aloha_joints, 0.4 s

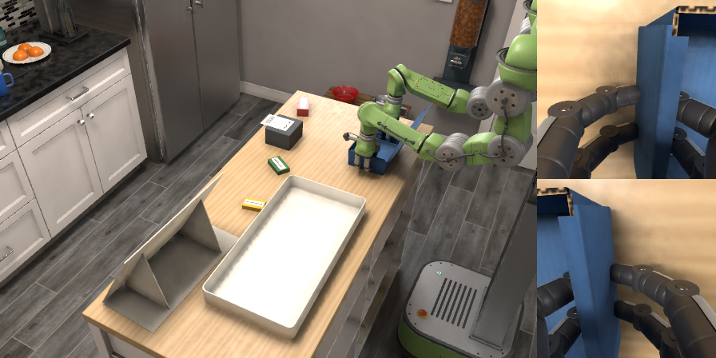R joints -6 -10 48 67 139 129 -127, 487 -128 901, 2 10 -99, -2 -100 -10, 2, tips 18 -26 145, 18 -7 141, -18 -6 142, -18 -25 145. L joints -8 -14 59 55 143 123 -124, 486 113 899, 1 -10 -100, -1 -100 10, 3, tips 18 24 144, 18 5 139, -18 6 141, -18 25 144. Torso joints 798. Base. Camera 21 1624 2133, 39 -66 -64, -87 -50 -1
[-0.148, -0.244, 1.034, 0.961, 2.494, 2.143, -2.160, 0.02, 0.018, 0.024, 0.144, 0.018, 0.005, 0.139, -0.018, 0.006, 0.141, -0.018, 0.025, 0.144, -0.111, -0.176, 0.836, 1.162, 2.435, 2.243, -2.222, 0.02, 0.018, -0.026, 0.145, 0.018, -0.007, 0.141, -0.018, -0.006, 0.142, -0.018, -0.025, 0.145, 0.798, 0.000, 0.000, 0.000]

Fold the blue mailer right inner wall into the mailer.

[-0.149, -0.230, 1.017, 0.945, 2.491, 2.132, -2.152, 0.00, 0.018, 0.024, 0.145, 0.018, 0.005, 0.140, -0.018, 0.006, 0.141, -0.018, 0.024, 0.144, -0.118, -0.166, 0.824, 1.144, 2.429, 2.240, -2.214, 0.00, 0.018, -0.005, 0.138, 0.018, -0.029, 0.125, -0.018, -0.030, 0.125, -0.018, 0.005, 0.133, 0.797, 0.000, 0.000, 0.000]
